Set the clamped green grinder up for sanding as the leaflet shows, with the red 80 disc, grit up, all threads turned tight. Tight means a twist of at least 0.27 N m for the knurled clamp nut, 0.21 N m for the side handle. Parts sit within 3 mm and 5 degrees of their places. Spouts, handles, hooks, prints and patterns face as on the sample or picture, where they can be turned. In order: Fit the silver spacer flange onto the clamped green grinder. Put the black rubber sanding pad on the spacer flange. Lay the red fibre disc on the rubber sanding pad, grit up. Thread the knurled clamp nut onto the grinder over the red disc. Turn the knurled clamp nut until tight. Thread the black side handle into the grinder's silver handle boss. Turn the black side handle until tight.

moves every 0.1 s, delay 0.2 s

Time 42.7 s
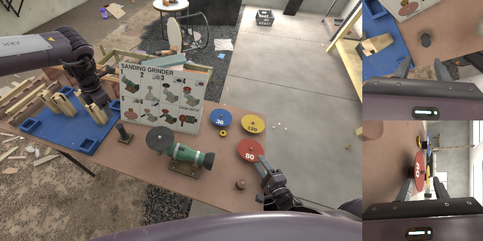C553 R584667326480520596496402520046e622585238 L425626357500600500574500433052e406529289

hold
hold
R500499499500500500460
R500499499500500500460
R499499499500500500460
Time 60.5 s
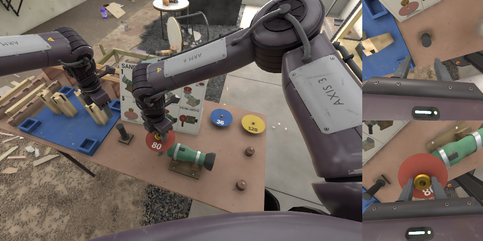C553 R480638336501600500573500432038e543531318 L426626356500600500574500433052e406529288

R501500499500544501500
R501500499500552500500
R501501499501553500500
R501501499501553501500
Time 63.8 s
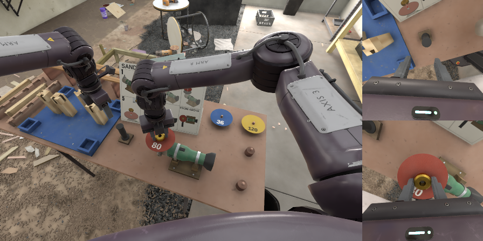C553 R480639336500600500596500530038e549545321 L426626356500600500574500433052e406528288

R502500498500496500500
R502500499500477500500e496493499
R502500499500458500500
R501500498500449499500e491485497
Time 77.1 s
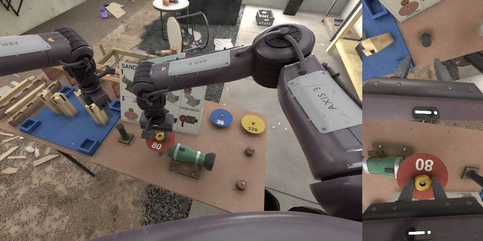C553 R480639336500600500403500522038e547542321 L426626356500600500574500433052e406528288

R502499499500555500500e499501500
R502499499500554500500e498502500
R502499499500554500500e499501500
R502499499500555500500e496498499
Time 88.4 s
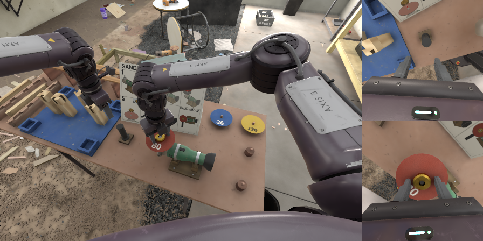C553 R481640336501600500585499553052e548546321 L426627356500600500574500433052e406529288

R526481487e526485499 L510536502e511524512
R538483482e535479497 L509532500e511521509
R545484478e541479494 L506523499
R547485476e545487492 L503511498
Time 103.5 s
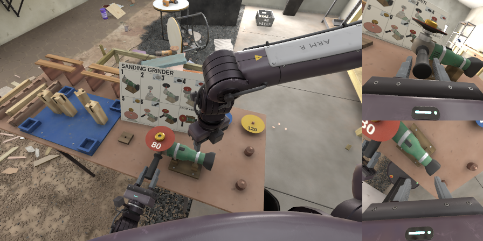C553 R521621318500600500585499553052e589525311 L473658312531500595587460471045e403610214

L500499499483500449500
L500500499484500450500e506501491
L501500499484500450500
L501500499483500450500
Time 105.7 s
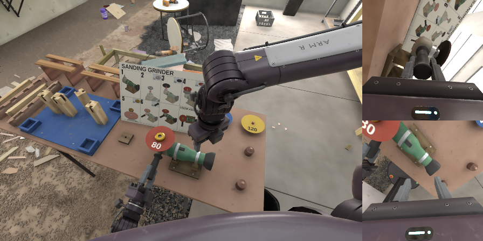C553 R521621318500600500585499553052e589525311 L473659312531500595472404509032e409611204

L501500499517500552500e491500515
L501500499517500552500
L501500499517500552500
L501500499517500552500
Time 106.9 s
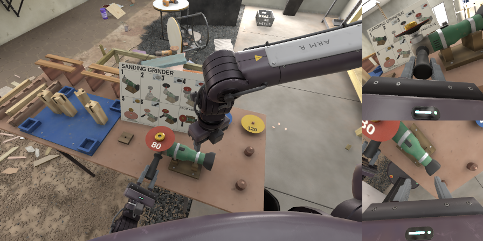C553 R521621318500600500585499553052e589525311 L473658312532500595577559474032e401610219

L500499499518499552500
L500499499518499551500
L500499499518499551500
L500499499518499552500e500500513
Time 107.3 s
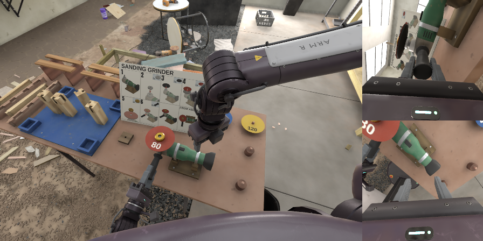C553 R521621318500600500585500553052e589525311 L473658312532500595511599496032e399609224

L500499499518500552500
L501499499518500551500
L501499499518500551500
L501499499518500551500
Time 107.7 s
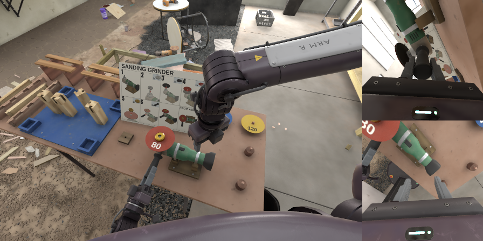C553 R521621317500600500585499553052e589525310 L473658312531500595438575520032e399609229

L501499499518500552500
L500499499518500552500e500499513
L500499499518500551500
L500499499514500540500
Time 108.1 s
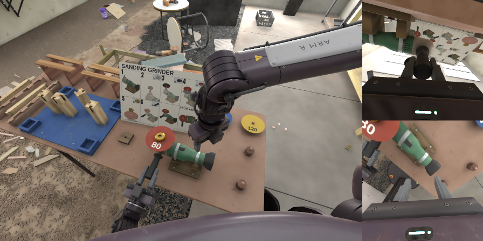C553 R521621318500600500585499553052e589525311 L473658312531500595405502531032e399609233

L500499499507500519500
hold
hold
L500500499500500500513
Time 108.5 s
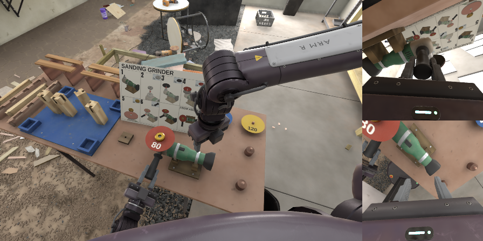C553 R521621317500600500585499553052e589525311 L473658312531500595415455528032e399608236

hold
hold
hold
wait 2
L501499499499500496500
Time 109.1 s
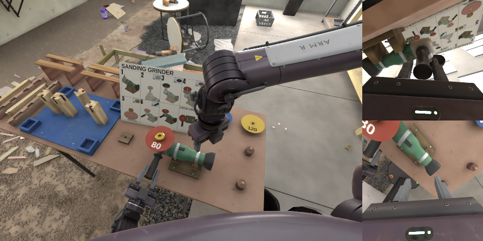C553 R521621318500600500585499553052e589525311 L473659312531500595415455528045e399608236

L501499499493500478500
L500499499486500459500
L500499499483500450500e499501493
L500499499483500449500
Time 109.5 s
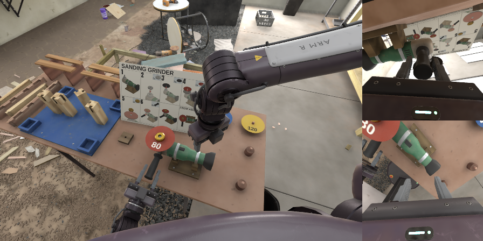C553 R521621318500600500585499553052e589525311 L473658312531500595410469530045e399609235

L500499499483500449500
L500500499483500449500
L501500499483500448500
L501499499483500449500e501500494
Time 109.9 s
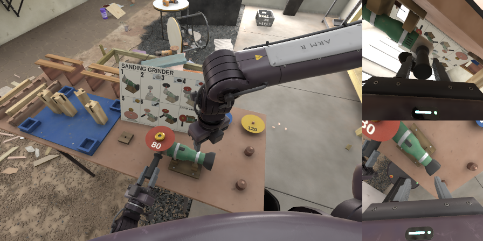C553 R521620318500600500585499553052e589525311 L473658312531500595417548527045e399609231

L501499499483500449500
L500500499483500449500
L500500499483500448500
L500499499483501448500
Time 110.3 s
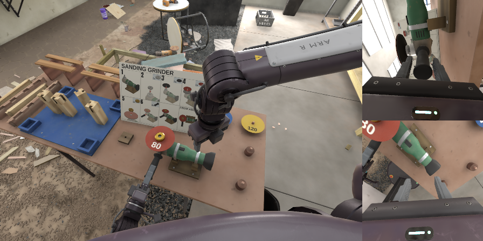C553 R521621318500600500585499553052e589525311 L473658312531500595487599505045e400609227

L500499499483501449500e501500493
L500500499483500449500
L500500499482500449500
L500500499482501449500
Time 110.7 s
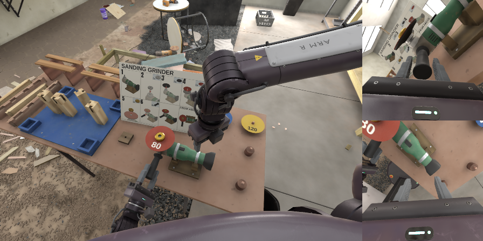C553 R521621318500600500585499553052e589525311 L473658312531499595553583483045e400610223

L500499499483500449500
L501499499483500448500e504502491
L500499499483500448500
L500499499483500449500
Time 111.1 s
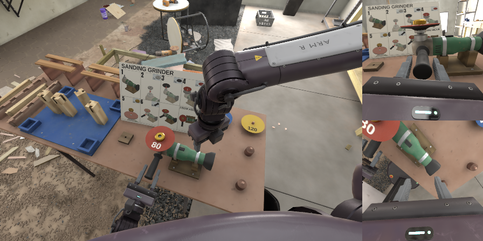C553 R521621318500600500585499553052e589525311 L473658312531500595595505469045e402610217

L501500499483500449500
L501500499483500449500e505501491
L500499499483501449500
L499499499483501448500
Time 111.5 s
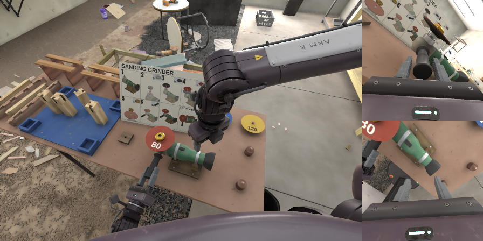C553 R521620318500600500585499553052e589525311 L473658312531500595575438476045e404610212

L500500499483500448500
L501499499483500449500
L500499499483500449500e507500490
L500499499484500452500
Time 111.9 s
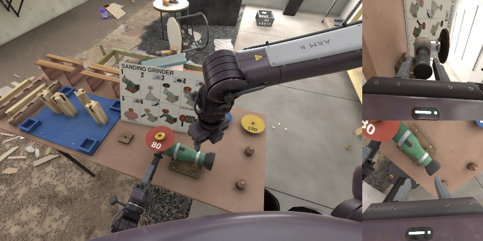C553 R521620318500600500585499553052e589525311 L473658312531500595497400501045e407611207

L500500500490500471500
L500500499497500490500
hold
L500500499500500500481
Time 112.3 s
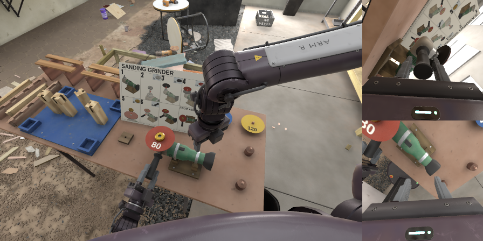C553 R521621318500600500585499553052e589525311 L473658312531500595445419518045e410611203

hold
hold
hold
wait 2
L501500499501500504500
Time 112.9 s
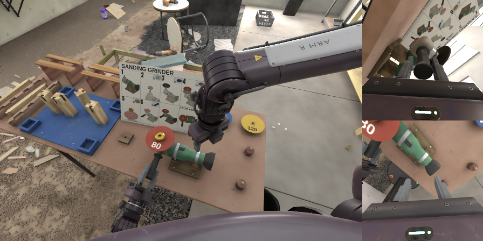C553 R521621318500600500585499553052e589525311 L473658312531500595444419518035e410611203

L501500499507500522500
L501500499514500542492
L501500499517500551500e490500515
L501500499517500552500
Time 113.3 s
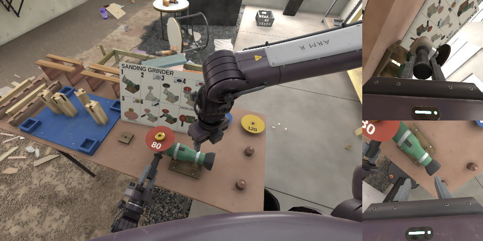C553 R521621318500600500585499553052e589525311 L473658313531499595456411514033e409611203

L500500499517500552500
L500500499517500551500
L500500499517499552500e493500515
L500500499517499552500
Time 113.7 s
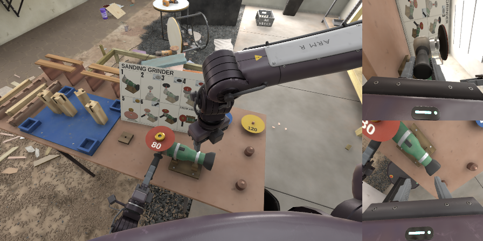C553 R521621318500600500585499553052e589525311 L473658312531499595532406489033e406610209

L500500499517499552500
L500500499517499552500
L500500499517499551500
L500500499517499551500
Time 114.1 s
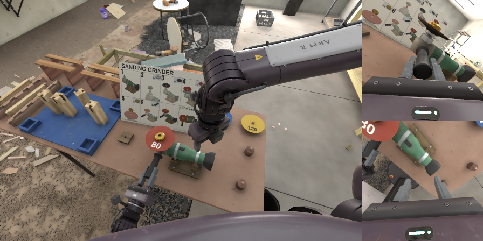C553 R521620318500600500585499553052e589525311 L473658312532499595587461470033e403610215

L500499499517499552500e498500514
L500499499518498552500
L500499499518499552500
L500499499518499551500
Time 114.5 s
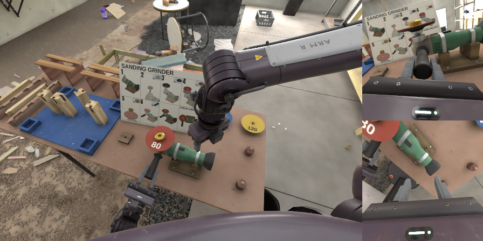C553 R521620318500600500585499553052e589525311 L473658312532500595590532470033e401609220

L500499499518499551500
L501499499518499551500e500501513
L501499499519499551500
L501499499519500551500
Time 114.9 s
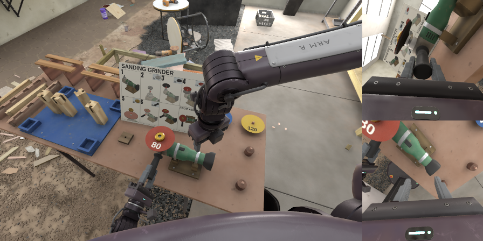C553 R521621318500600500585499553052e589525311 L473658312532501595529595490033e399609224

L501499499518500552500
L501499499518500552500
L501499499518500551500e500500513
L501499499518500551500
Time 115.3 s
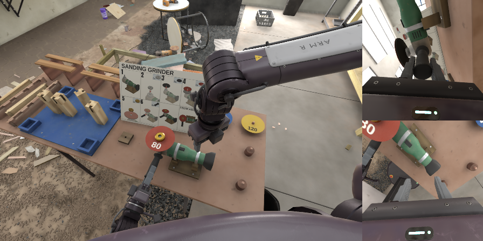C553 R521621318500600500585499553052e589525311 L473658312531501595453587515033e399609228

L501499499518500552500
L501500499518500552500
L501500499517500551500
L501500499516500548500
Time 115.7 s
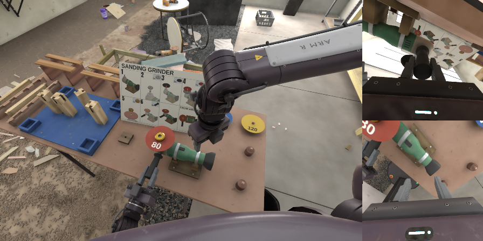C553 R521620317500600500585499553052e589525310 L473658312531500595410532529033e399609233

L501500499510500530500
L501500499503500511500e500499506
hold
hold
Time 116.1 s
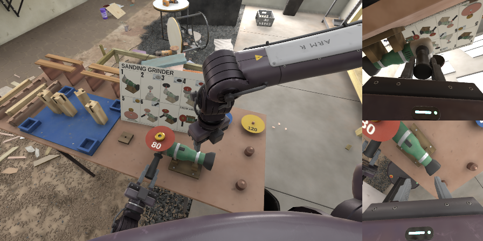C553 R521620318500600500585499553052e589525311 L473658312531500595415456527033e399608236

L501500499500500500513
hold
hold
hold
hold
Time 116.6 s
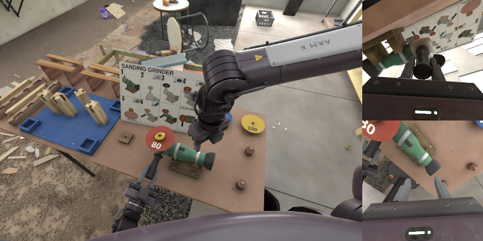C553 R521620318500600500585499553052e589525311 L473658313531500595416454527033e399608237

hold
L500499499499500496500
L500499499493500478500
L500499499486500459500
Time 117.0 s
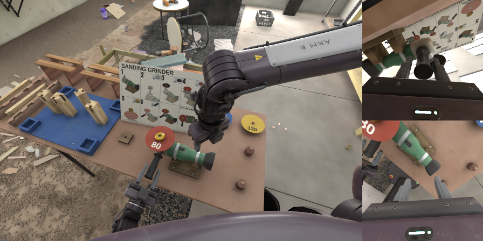C553 R521620318500600500585500553052e589525311 L473658312531500595416454527046e399608237

L499499500483500450500
L500500499483500448500
L500499499483500448500e500500494
L500499499483500449500
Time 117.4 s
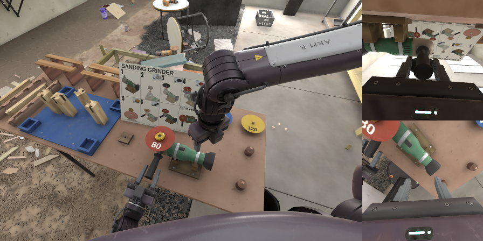C553 R521620318500600500585499553052e589525311 L473658313531500595405507531046e399609233

L500499500483500449500
L500500499483501448500
L500500499483500448500
L500499499483500449500
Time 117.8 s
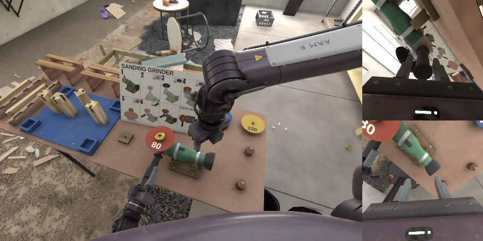C553 R521621318500600500585499553052e589525311 L473658313531500595441579519046e399609230

L501499499483500449500e501500493
L500500499483500449500
L500500499483500449500
L500499499483501448500
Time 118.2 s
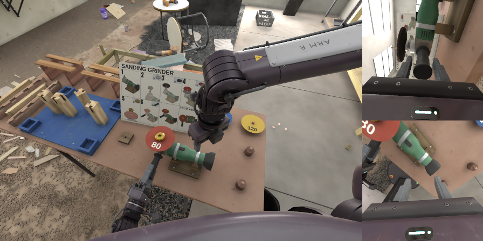C553 R521621318500600500585499553052e589525311 L473658313531500595516599495046e400610225

L500499499483501448500
L500500499482500449500e502501492
L501499499482500448500
L500499499483500448500
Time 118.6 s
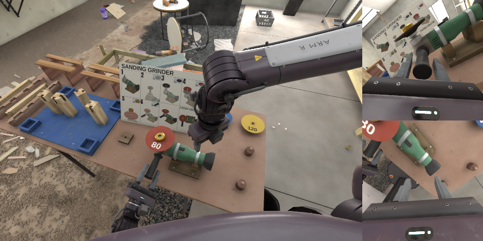C553 R521621318500600500585499553052e589525311 L473658313531499595580555474046e401610220

L500500499483500449500
L501500499483501449500e503501491
L501499499483501448500
L500499499483500448500
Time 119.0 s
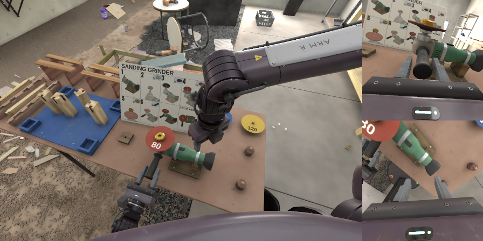C553 R521621318500600500585499553052e589525311 L473658313531500595592475470046e403610215

L500499499483500449500
L500500499483500449500e505500491
L500500499482500448500
L500500499483500448500
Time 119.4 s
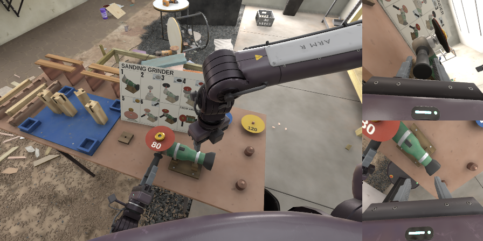C553 R521620318500600500585500553052e589525311 L473658313531500595545412485046e405610210

L500499499483500448500
L500500499484501452500
L500499499490501470500
hold
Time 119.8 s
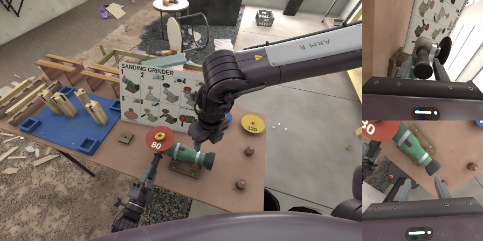C553 R521621318500600500585499553052e589525311 L473658313531500595468406510046e409611204

hold
L500500499500500500480
hold
hold
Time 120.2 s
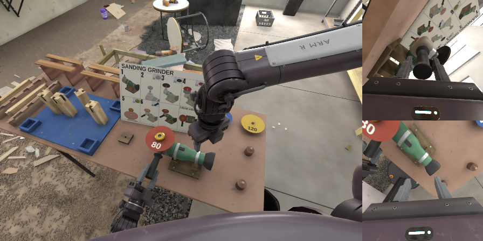C553 R521621318500600500585499553052e589525311 L473658313531500595444419518046e410611202

hold
hold
hold
L501499499502499504493
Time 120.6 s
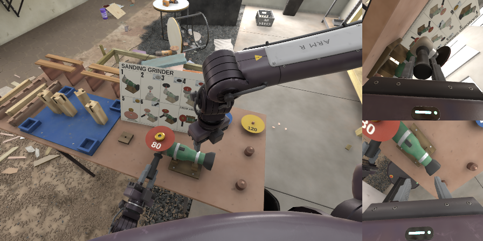C553 R521621318500600500585499553052e589525311 L473658313531500595444419519033e410611202

L501499499508499522504e495501509
L501499500514500541500
L501499499517500550500
L501499499518500552500
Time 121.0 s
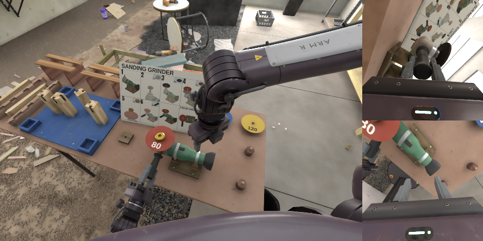C553 R521620318500600500585499553052e589525311 L473658313531500595464407512032e409611204

L501500499518500552500
L501500499518500552500e494500515
L501500499518500552500
L501500499517500552500
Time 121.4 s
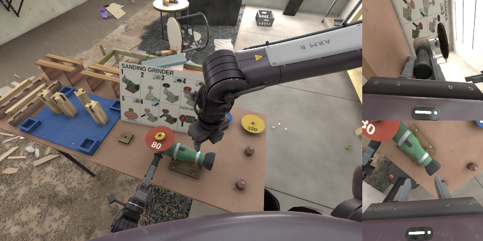C553 R521620318500600500585499553052e589525311 L473658313531500595541410487032e405610209

L501500499517500551500
L501500499517500551500e496500514
L501500500517500552500
L501500500518500552500
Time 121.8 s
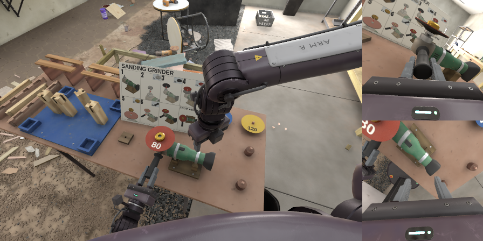C553 R521621318500600500585499553052e589525311 L473658313531500595587461471032e403610214

L501500500518499552500
L501500500518499552500
L500500500517499552500e497500514
L500500500517499551500
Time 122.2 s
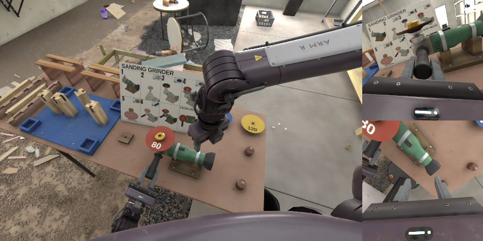C553 R521621318500600500585499553052e589525311 L473658313531500595582551473032e401610220

L500500500518500552500
L500500500518500552500
L501499500518499552500
L500499500518500552500e499500513
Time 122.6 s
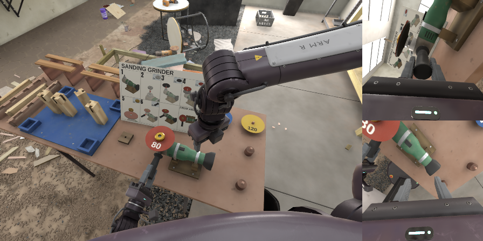C553 R521621318500600500585499553052e589525311 L473658313531500595520598494032e400609225

L501499500518500555490
L500499500519499556490
L500499500519500555490
L500499500519500555500e499498514
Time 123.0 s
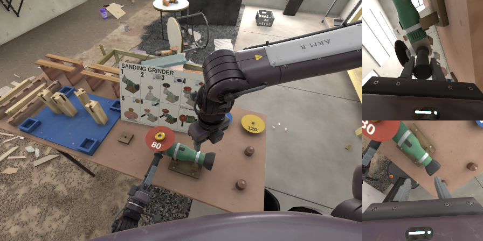C553 R521620318501600500585499553052e589525311 L473658313531500595456589514034e399609229

L500498500519500556500
L500498500520500557500
L501499500520500557500
L501500500518500553500
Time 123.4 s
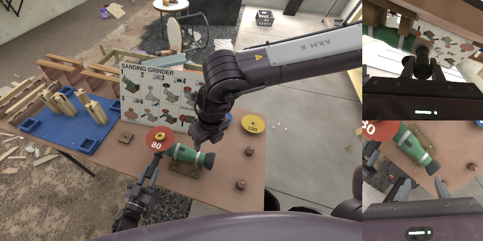C553 R521620318501600500585499553052e589525310 L473658312531500595406517531034e399609233

L501500500511500536500
hold
hold
L501499500502500505500
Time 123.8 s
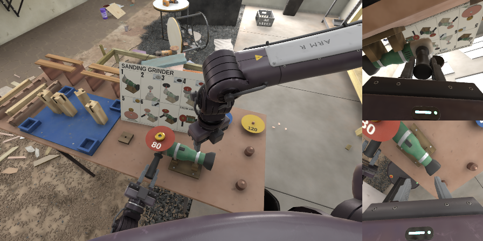C553 R521620318501600500585499553052e589525311 L473658313531500595413459528033e399608236

hold
L501499500502500504522
hold
hold
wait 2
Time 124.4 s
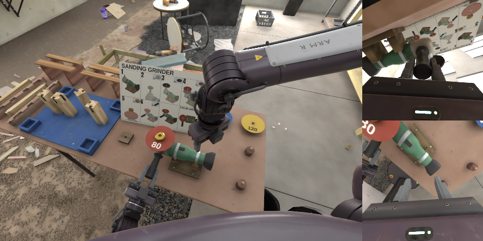C553 R521620318501600500585499553052e589525311 L473658313531500595414458528032e399608236

hold
L500500497500500501525
L497500488
L493500478
